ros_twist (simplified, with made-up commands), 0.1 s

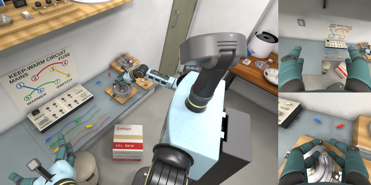R 514 -419 63, 72 -2 -70, -1 -100 2, 23, tips 19 -20 131, 19 20 131, -19 19 131, -19 -20 130. L 384 315 487, 81 -37 -46, -35 -93 12, 112, tips 19 66 131, 19 -66 131, -19 -66 131, -19 66 131. Base. Camera 124 412 976, 18 -64 -75, -93 -36 8

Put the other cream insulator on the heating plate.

right_twist: {linear: {x: -0.003, y: -0.003, z: 0.093}, angular: {x: 0.00, y: 0.00, z: 0.00}}
right_gripper: {position: 0.024}
right_thumb: {thumb_x: 0.000, thumb_y: 0.000, thumb_z: 0.000}
right_index: {index_x: 0.000, index_y: 0.000, index_z: 0.000}
right_middle: {middle_x: 0.000, middle_y: 0.000, middle_z: 0.000}
right_ring: {ring_x: 0.000, ring_y: 0.000, ring_z: 0.000}
left_twist: {linear: {x: 0.000, y: 0.000, z: 0.000}, angular: {x: 0.00, y: 0.00, z: 0.00}}
left_gripper: {position: 0.112}
left_thumb: {thumb_x: 0.000, thumb_y: 0.000, thumb_z: 0.000}
left_index: {index_x: 0.000, index_y: 0.000, index_z: 0.000}
left_middle: {middle_x: 0.000, middle_y: 0.000, middle_z: 0.000}
left_ring: {ring_x: 0.000, ring_y: 0.000, ring_z: 0.000}
cmd_vel: {linear: {x: 0.000, y: 0.000}, angular: {z: 0.00}}
